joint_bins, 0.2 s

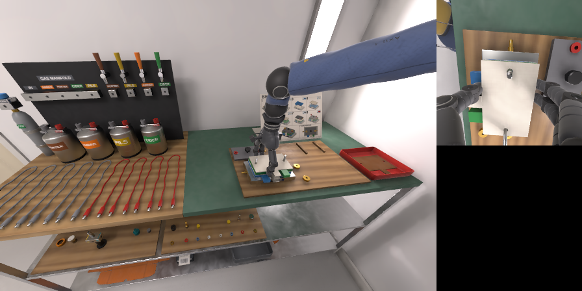R joints 122 18 -116 112 -67 22 153, 678 3 82, 1 -2 -100, 88 47 0, 98, tips 0 -62 177, 15 58 178, -15 58 178. Torso joints 589. Base. Camera 139 27 540, 76 28 -59, 35 -94 0

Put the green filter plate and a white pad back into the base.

128 128 128 128 128 128 128 142 128 111 129 128 142 129 128 143 130 128 128 128 128
